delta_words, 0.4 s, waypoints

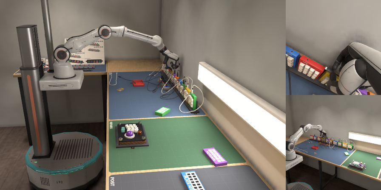R 246 553 2107, 2 99 11, 99 -3 11, 0, tips 24 51 154, 26 83 157, 9 62 105, -14 57 95, -30 56 85. Base. Camera 659, 0 35 94, 100 -1 0

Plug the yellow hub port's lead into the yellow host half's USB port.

R right 1 down 5 near 1 tipnear 8 tipright 1t500500500i500499500m500500500r500500502l500500500 B500500500
